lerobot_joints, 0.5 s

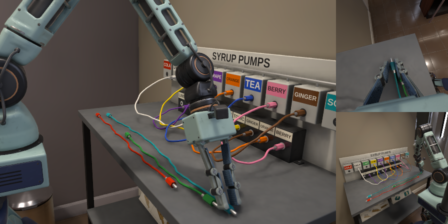R joints 2 32 -27 117 -32 23 93, 420 -321 892, 1 -49 -87, -100 -3 0, 21. Torso joints 335. Base. Camera 49 -727 1221, 47 84 -27, 88 -48 2
{"j1.pos": 2.5, "j2.pos": 32.0, "j3.pos": -27.3, "j4.pos": 117.4, "j5.pos": -32.4, "j6.pos": 23.4, "j7.pos": 92.8, "grip.pos": 15, "t1.pos": 335.4, "forward.pos": 0.0, "left.pos": 0.0, "turn_left.pos": 0.0}

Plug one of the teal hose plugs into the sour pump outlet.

{"j1.pos": 2.8, "j2.pos": 33.3, "j3.pos": -26.1, "j4.pos": 114.7, "j5.pos": -31.2, "j6.pos": 24.8, "j7.pos": 92.4, "grip.pos": 15, "t1.pos": 335.4, "forward.pos": 0.0, "left.pos": 0.1, "turn_left.pos": 0.0}
